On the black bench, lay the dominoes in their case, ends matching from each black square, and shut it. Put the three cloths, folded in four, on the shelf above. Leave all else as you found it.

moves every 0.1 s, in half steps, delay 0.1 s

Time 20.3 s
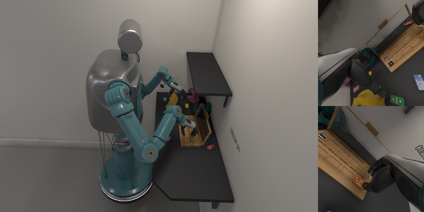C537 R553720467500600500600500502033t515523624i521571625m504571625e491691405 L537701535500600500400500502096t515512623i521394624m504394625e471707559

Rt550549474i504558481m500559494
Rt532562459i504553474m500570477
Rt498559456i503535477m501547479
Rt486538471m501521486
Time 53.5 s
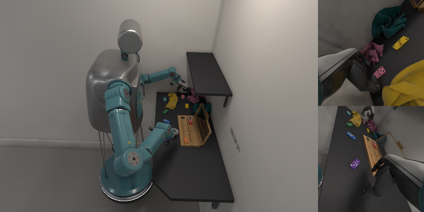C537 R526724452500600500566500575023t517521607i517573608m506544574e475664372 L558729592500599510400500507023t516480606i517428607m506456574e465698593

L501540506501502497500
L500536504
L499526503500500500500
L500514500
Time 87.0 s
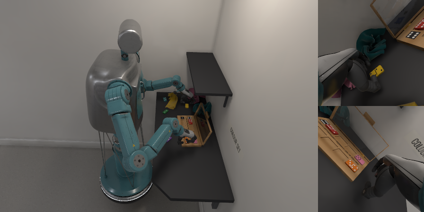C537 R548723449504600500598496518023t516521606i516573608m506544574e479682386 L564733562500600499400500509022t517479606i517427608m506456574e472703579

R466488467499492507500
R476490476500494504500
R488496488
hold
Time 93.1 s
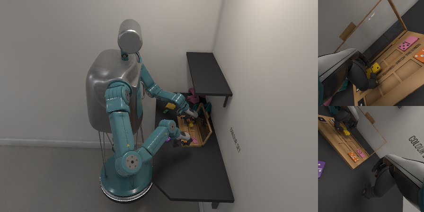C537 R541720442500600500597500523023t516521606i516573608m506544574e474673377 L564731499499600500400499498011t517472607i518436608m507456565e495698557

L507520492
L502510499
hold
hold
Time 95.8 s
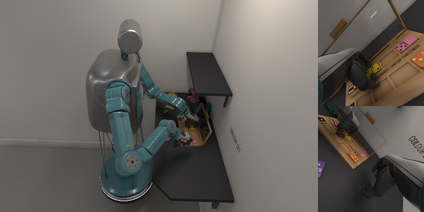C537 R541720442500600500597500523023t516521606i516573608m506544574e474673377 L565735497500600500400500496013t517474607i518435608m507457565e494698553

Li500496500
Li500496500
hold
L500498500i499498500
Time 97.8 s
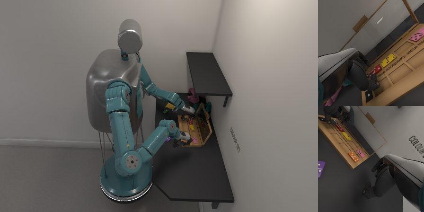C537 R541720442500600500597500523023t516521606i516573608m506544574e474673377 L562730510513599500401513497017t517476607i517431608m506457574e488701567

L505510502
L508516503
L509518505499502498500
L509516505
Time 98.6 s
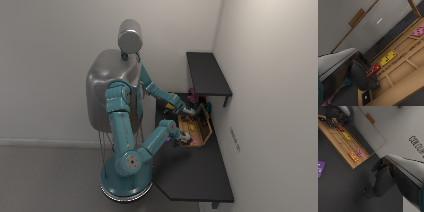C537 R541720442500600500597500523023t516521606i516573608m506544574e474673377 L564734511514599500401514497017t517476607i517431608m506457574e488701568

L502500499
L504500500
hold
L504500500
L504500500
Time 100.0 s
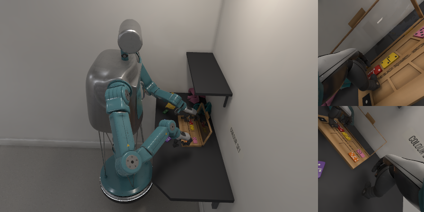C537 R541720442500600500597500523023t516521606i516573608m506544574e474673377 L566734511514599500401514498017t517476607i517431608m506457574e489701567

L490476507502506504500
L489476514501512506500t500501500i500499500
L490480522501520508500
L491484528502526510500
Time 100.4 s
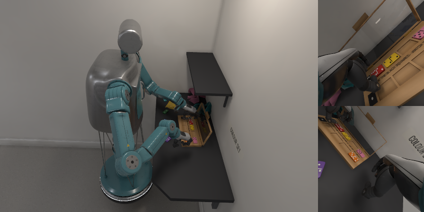C537 R541720442500600500597500523023t516521606i516573608m506544574e474673377 L564730513512599500401512502022t517479606i517427607m506457574e489700570

L492488532501528513500
L492488532501526513500
L494490525500522511500
L495492518501516506500
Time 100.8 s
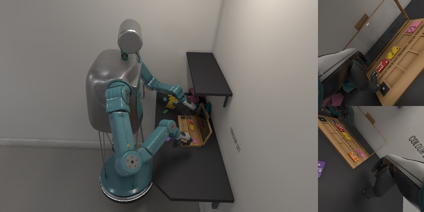C537 R541720442500600500597500523023t516521606i516573608m506544574e474673377 L562727519504600500402503522022t517479606i517427607m506457574e491697580

L497496508500508504500
hold
hold
B499499500
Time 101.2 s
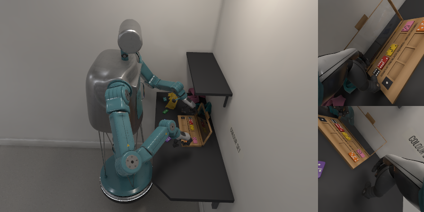C537 R541720442500600500597500523023t516521606i516573608m506544574e474673377 L561726522500600500404500529022t517479606i517427607m506457574e492695583

B494492500
B485481500
B477469500
B472463500
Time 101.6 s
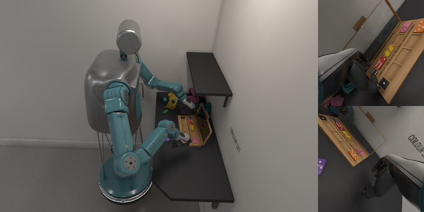C537 R538720439499600500597501523023t516521606i516573608m506544574e471673373 L559726519500600500404500529022t517479606i517427607m506457574e489695579

B473465500
B479473500
B489485500
hold
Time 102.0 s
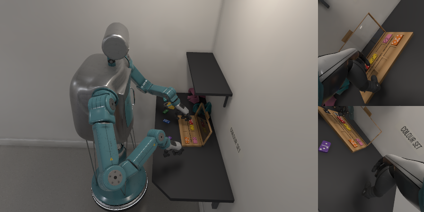C537 R526720423500600500597500523023t516521606i516573608m506544574e459673359 L546725503500600500404500529022t517479606i517427607m506457574e478695565

hold
hold
hold
hold
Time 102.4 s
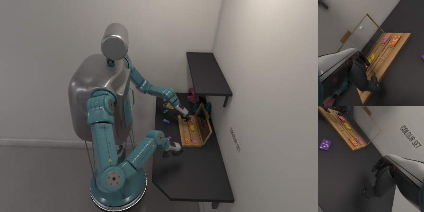C537 R526720423499600500597501523023t516521606i516573608m506544574e458673358 L546726503500600500404500529022t517479606i517427607m506457574e477695564

hold
hold
L496500502500508500500
L493500503500516500500
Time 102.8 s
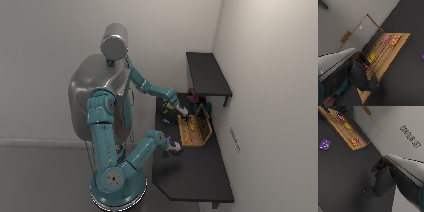C537 R526720423500600500597500523023t516521606i516573608m506544574e458673358 L546726503500600500404500529022t517479606i517427607m506457574e477695564

L490500507500524500500
L488500508500530500500
L485500507500534500500
L485500507500534500500
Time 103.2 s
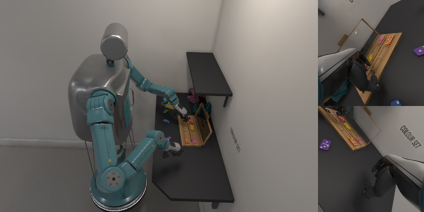C537 R526720423500600500597500523023t516521606i516573608m506544574e458673358 L544726504500600500410500544022t517479606i517427607m506457574e477693569

L486500508498534501500
L486500508498534501500
L486500508500534500500
L485500507501534502500
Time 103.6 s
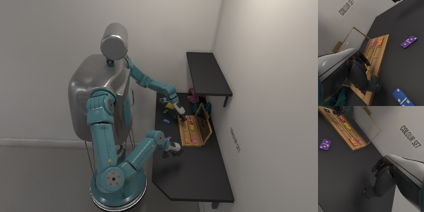C537 R526720423500600500597500523023t516521606i516573608m506544574e458673358 L541726505500600500424500565022t517479606i517427607m506457574e477689576

L487500506501534502500
L486500508500534500500
L486500508498534501500
L486500508498534501500
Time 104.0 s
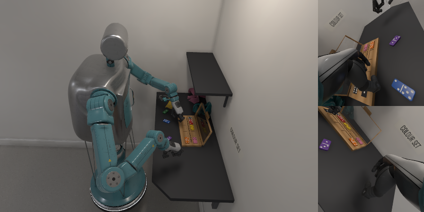C537 R526720423500600500597500523023t516521606i516573608m506544574e458673358 L538726507500600500444500583022t517479606i517427607m506457574e478685580

L486500508500534500500
L486500508500534500500
L484502507501534502500
L484502507500534500500
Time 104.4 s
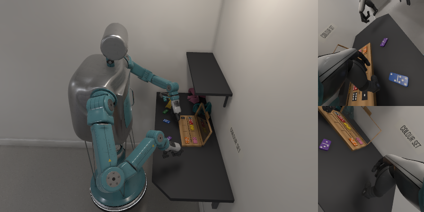C537 R526720423500600500597500523023t516521606i516573608m506544574e458673358 L535726508500600500466500594022t517479606i517427607m506457574e480682583

L483504510500534500500
L481504511500534500500
L483502510500534500500
L482502508501536502500
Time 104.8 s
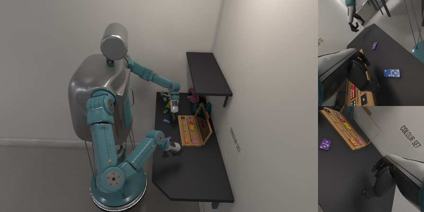C537 R525720423500600500597500523023t516521606i516573608m506544574e458673358 L531726510500600500491500600022t517479606i517427607m506457574e481680584

L482504508501534502500
L483504510500534500500
L483504510500534500500
L482506508500534500500
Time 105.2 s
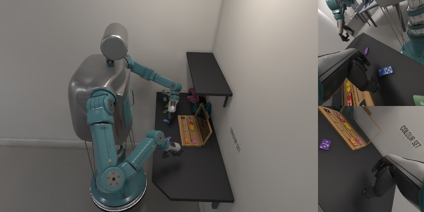C537 R526720423500600500597500523023t516521606i516573608m506544574e458673358 L527727512500600500517500599022t517479606i517427607m506457574e483678584

L483512506500534500500
L483518506500534500500
L484520503501528502500
L487518501501518502500
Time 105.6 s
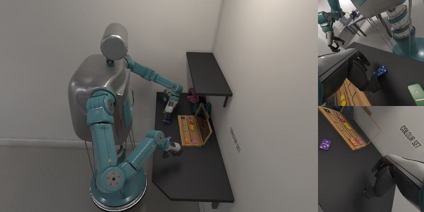C537 R526720423500600500597500523023t516521606i516573608m506544574e458673358 L523729514500600500542500591022t517479606i517427607m506457574e485679582

L494510501500510500500
L498504501
hold
hold
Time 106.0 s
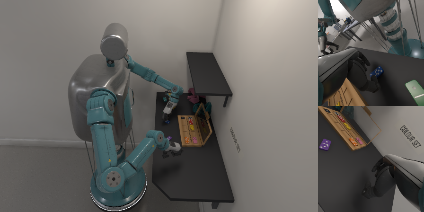C537 R526720423500600500597500523023t516521606i516573608m506544574e458673358 L522732514500600500550500587022t517479606i517427607m506457574e485679581

hold
L500506500
L502510499502498499500
L502516499
L502520499
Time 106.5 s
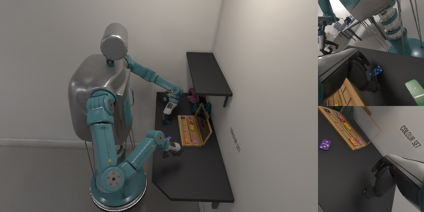C537 R526720423500600500597500523023t516521606i516573608m506544574e458673358 L522733514500600500549500587022t517479606i517427607m506457574e485679581

L502522499
L502520499500498500500
L501516497
L500512500
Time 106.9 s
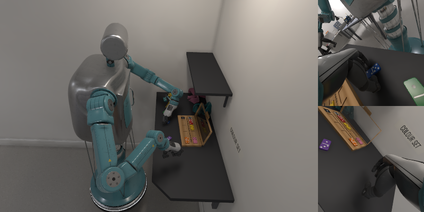C537 R526720423500600500597500523023t516521606i516573608m506544574e458673358 L522738514500600500548500588022t517479606i517427607m506457574e485681579

L500506500
L500502500
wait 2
Lt500495500i500505500
hold
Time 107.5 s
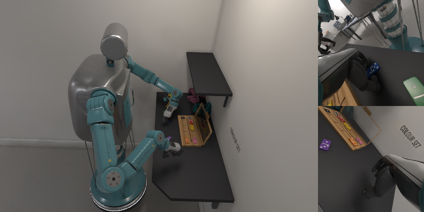C537 R526720423500600500597500523023t516521606i516573608m506544574e458673358 L522739514500600500548500588022t517479606i517427607m506457574e485681579

hold
Li500505500
Lt500499500
Lt501498500i501504500
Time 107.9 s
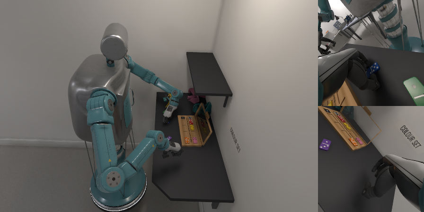C537 R526720423500600500597500523023t516521606i516573608m506544574e458673358 L522739514500600500548500588015t517474606i517432607m506457574e485681579

Lt501497500i501505500
Lt501496500
Lt500500499i500501500
Lt500498498i500502498m500500497
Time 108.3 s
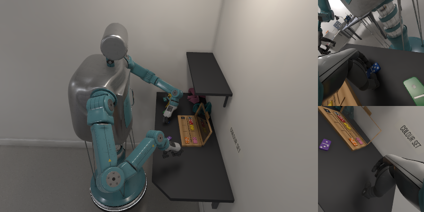C537 R525720423500600500597500523023t516521606i516573608m506544574e458673358 L522739514500600500548500588011t518473607i518436608m507457574e485681579

hold
Lt500496499i500504499m500500497
Lm500500497
Lm500500497
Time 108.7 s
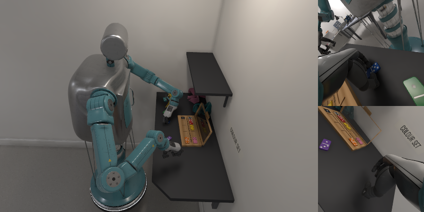C537 R526720423500600500597500523023t516521606i516573608m506544574e458673358 L522739514500600500548500588011t518472606i518436607m507457572e485681579

Li501504498m500500497
hold
Lm500500497
L500496500
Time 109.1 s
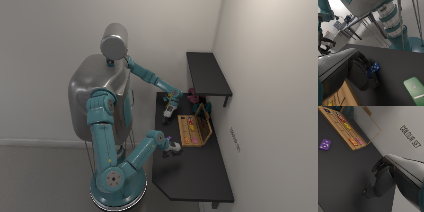C537 R525720423500600500597500523023t516521606i516573608m506544574e458673358 L522739514500600500548500588010t518472606i518436608m507457568e485681579

L500490500
L500484500m500499498
L500480500
L504480498500496500500
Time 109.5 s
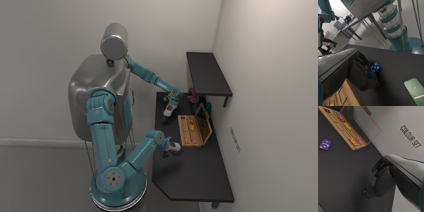C537 R526720423500600500597500523023t516521606i516573608m506544574e458673358 L522736514500600501548500588011t518472607i518436608m507456565e485681579

L506484495500490500500
L511482491500482500500
L517478488500472500500
L520474487498468501500
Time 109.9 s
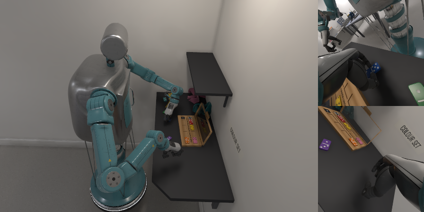C537 R526720423500600500597500523023t516521606i516573608m506544574e458673358 L524732512500600501539499592011t518472607i518436608m507456565e485680580

L519476485497466499500
L519482485499466498500
L519488485500466500500
L519494485500466500500
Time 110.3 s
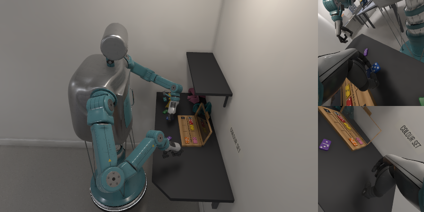C537 R525720423500600500597500523023t516521606i516573608m506544574e458673358 L528728509500600500515500599011t518472607i518436608m507456565e484680581

L520498482500466500500
L520500482500466500500
L520500482500466500500
L520500482499468498500
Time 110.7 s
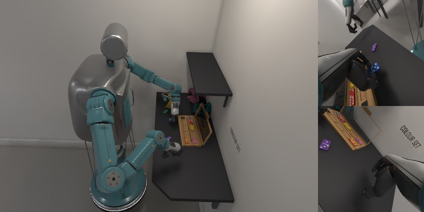C537 R526720423500600500597500523023t516521606i516573608m506544574e458673358 L533727506500600500489500599011t518472607i518436608m507456565e483681580

L520500482499468498500
L520500482500466500500
L520500482500466500500
L520500482500466500500
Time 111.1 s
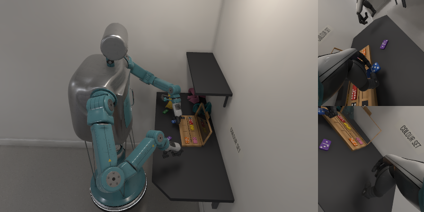C537 R525720423500600500597500523023t516521606i516573608m506544574e458673358 L537727502500600500465500594011t518472607i518436608m507456565e483684578

L519500485500466500500
L519500483500466500500
L520500482500466500500
L520500482499466498500
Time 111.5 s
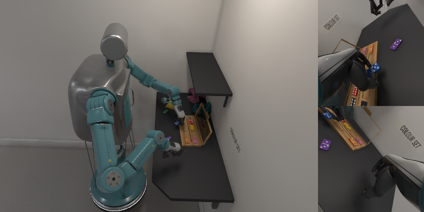C537 R526720423500600500597500523023t516521606i516573608m506544574e458673358 L541727498499600500443500582011t518472607i518436608m507456565e483687573

L521500484499466498500
L519500485502466499500
L520500482502468499500
L520500482500468500500
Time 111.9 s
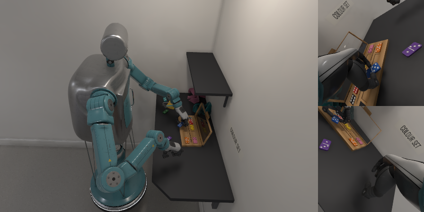C537 R525720423500600500597500523023t516521606i516573608m506544574e458673358 L546727494500600500424500565011t518472607i518436608m507456565e483691567

L520500482500466500500e506510464
L520500482500466500500
L524500480500466500500
L529502481502466499500
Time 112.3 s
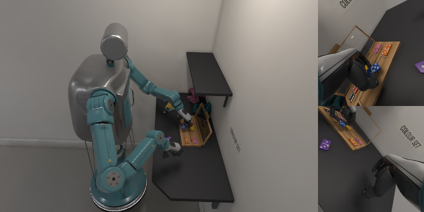C537 R526720423500600500597500523023t516521606i516573608m506544574e458673358 L551727491500600500410500544011t518472607i518436608m507456565e484693558

L533504481502468499500
L537508479499468498500
L541508479499466498500
L539510480500466500500
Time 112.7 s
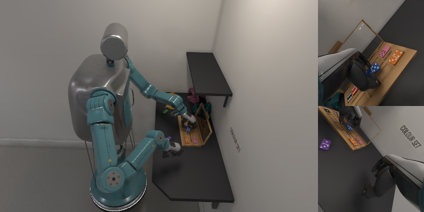C537 R526720423500600500597500523023t516521606i516573608m506544574e458673358 L558729486500600500402500520011t518472607i518436608m507456565e486694547

L538514481500468500500
L531518486502476499500
L521522493501488497500
L510520498
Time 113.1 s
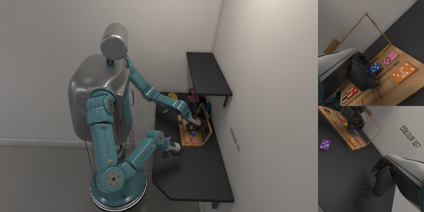C537 R526720423500600500597500523023t516521606i516573608m506544574e458673358 L565732483499600500400499500011t518472607i518436608m507456565e490692536

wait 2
L500500500
hold
L500502500
L499502498500498500500
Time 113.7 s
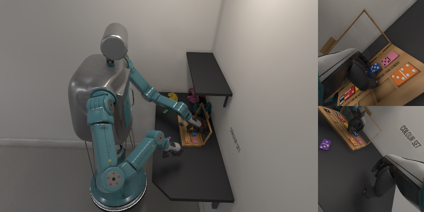C537 R526720423500600500597500523023t516521606i516573608m506544574e458673358 L566734483500600500400500499011t518472607i518436608m507456565e490692535

L497504499501496502500
L497504499501496502500
L499504498
L500506500
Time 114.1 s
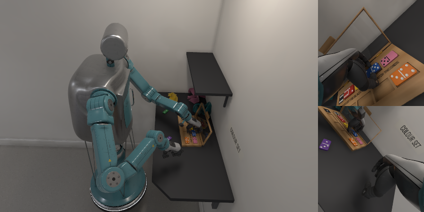C537 R526720423499600500597500523023t516521606i516573608m506544574e458673358 L566735482500600500400500497011t518472607i518436608m507456565e490692534

L500504500
hold
hold
hold
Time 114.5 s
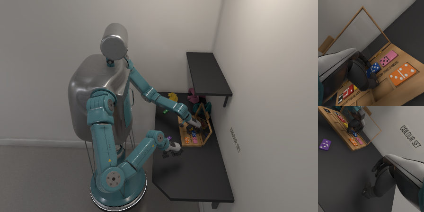C537 R525720423500600500597500523023t516521606i516573608m506544574e458673358 L566735482500600500400500497011t518472607i518436608m507456565e489692534

L498500501t499499499
Lt500499500i500501500
Lt500501500i500499500
Lt500502500i500498500
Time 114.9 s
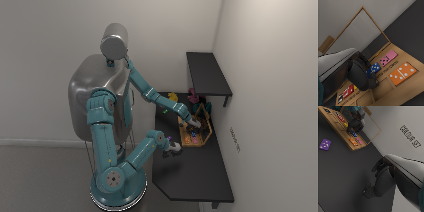C537 R526720423500600500597500523023t516521606i516573608m506544574e458673358 L566735482500600500400500497011t517472607i518436608m507456565e489692534

Lt500503500i500497500
Lt500503500i500496500m500500502
Lm500501503
Li499497500
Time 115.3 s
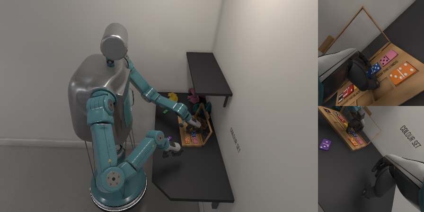C537 R525720423500600500597500523023t516521606i516573608m506544574e458673358 L565735482500600500400500497016t517475607i518433608m507456565e489692534

L502498499m500500501
L502486499i499498500
L500474500
L491470500m500500502
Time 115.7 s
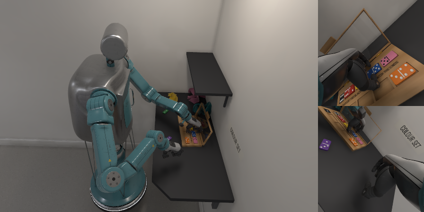C537 R526720423500600500597500523023t516521606i516573608m506544574e458673358 L566733482500600500400500497017t517475607i517430608m507456567e490692534

L481472497i500501500m500500504
L477472497m500500505
L477474497m500500504
L486484498m500500503
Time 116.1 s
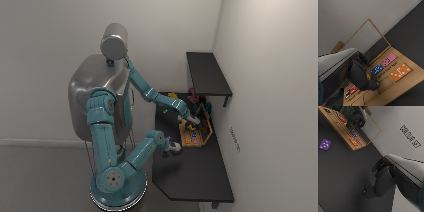C537 R525720423500600500597500523023t516521606i516573608m506544574e458673358 L562727482500600500400500497017t517476607i517431608m507456571e489692535

hold
hold
L500500500m500500501
L497500499t499503500i500497500
L490500498500506500500t499504500i499496500
